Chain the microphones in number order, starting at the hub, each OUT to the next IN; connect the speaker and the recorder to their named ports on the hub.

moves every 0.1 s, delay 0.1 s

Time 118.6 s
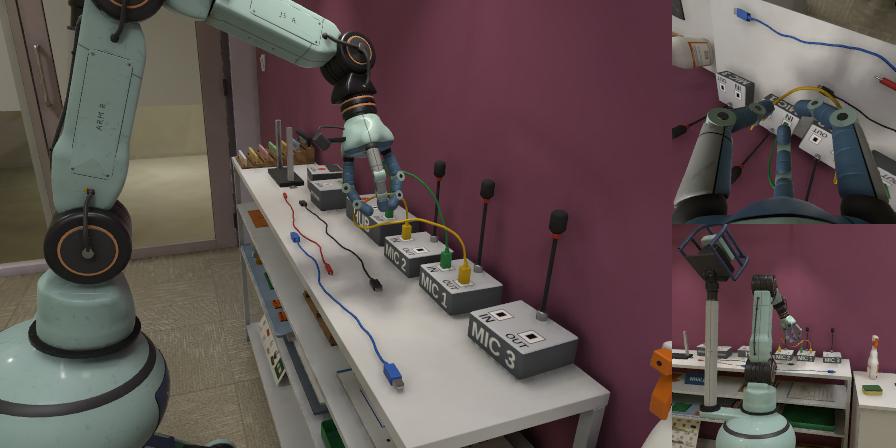C521 R520563442523589460494542590028t500478647i519511647m480511646e429482438

R496501449486493499500
R495502449485493500500
R495503449485493500500
R496508451485494500500
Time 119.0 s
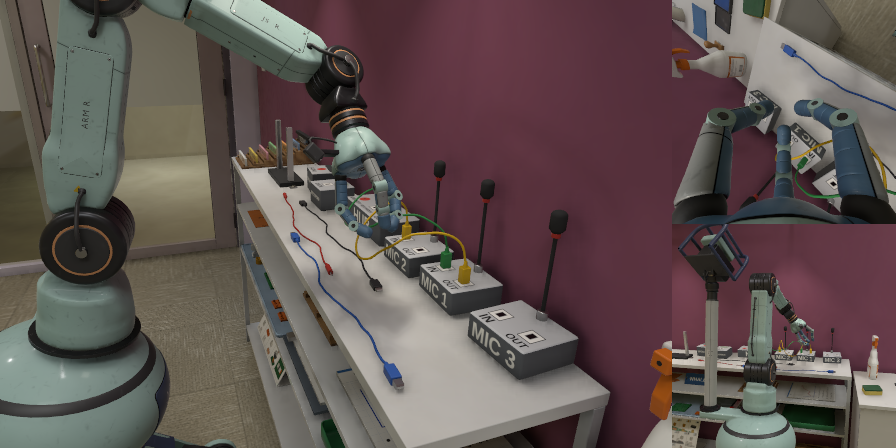C521 R518564419528579445485560579028t500478647i519511647m480511646e423480435

R495517454485494500500
R495531466485494501500
R495543481485495501500
R497548494487496501500
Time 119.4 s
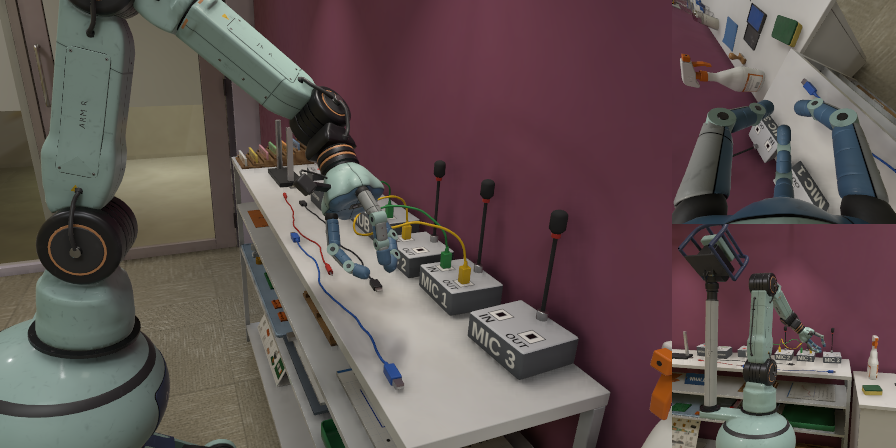C521 R515573402533566432478575562028t500478647i519511647m480511646e424480435

R498546502491497501500
R497535504495498501500
R498522503498499500500
R499512501
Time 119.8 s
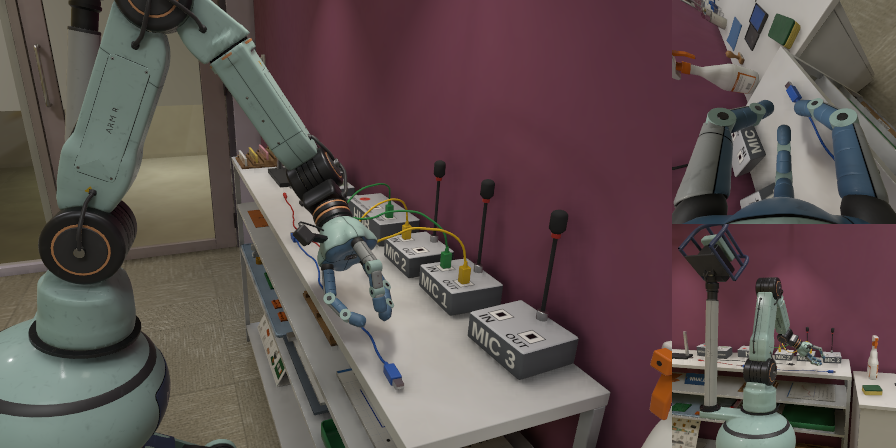C521 R515590402535557426475582551028t500478647i519511647m480511646e439485438

R500505500
R500502500
hold
hold
hold
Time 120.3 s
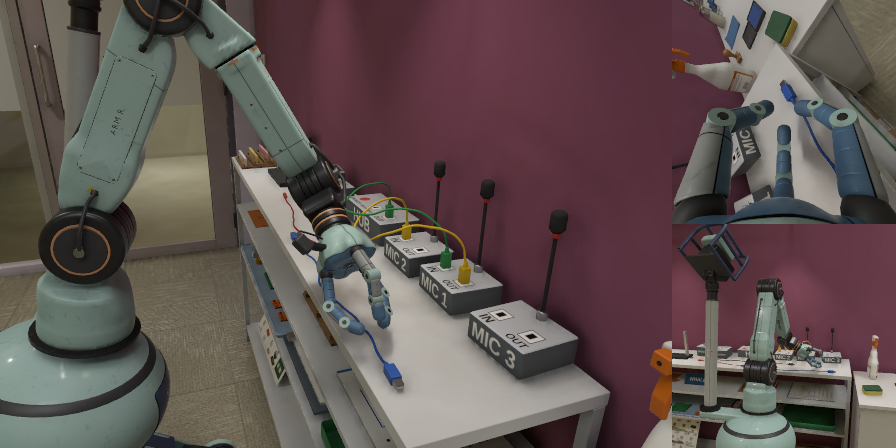C521 R515592402535557426475582551028t500478647i519511647m480511646e442486439

hold
hold
hold
R504504491500499500500
R508508482
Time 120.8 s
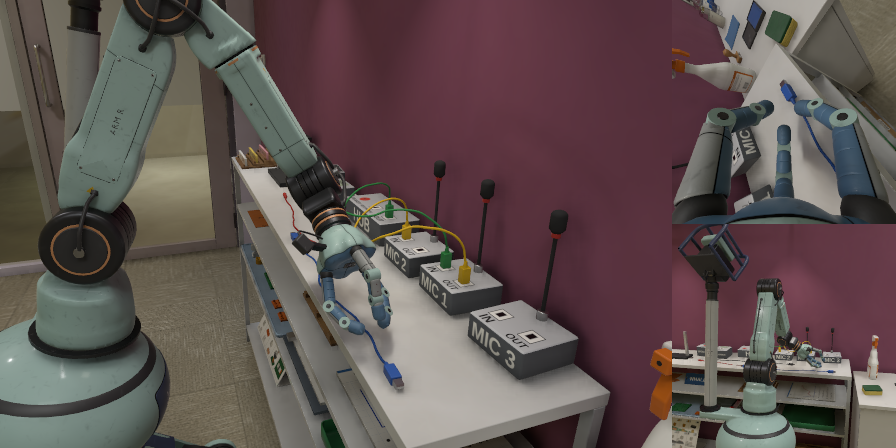C521 R515592402535557426475582552028t500478647i519511647m480511646e442486439

R510511478500499500500
R510512480500498500500
R507512486
R504512491
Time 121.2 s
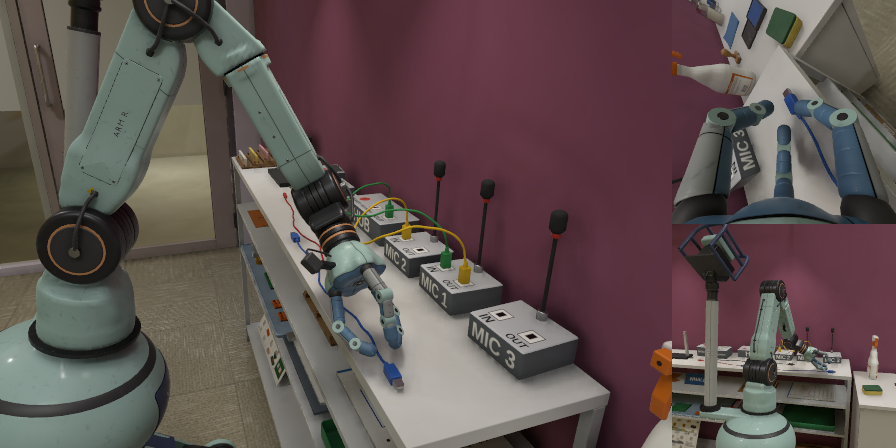C521 R519596394537557427474582551028t500478647i519511647m480511646e447489437

R503512494
R502511495
R501506497
hold
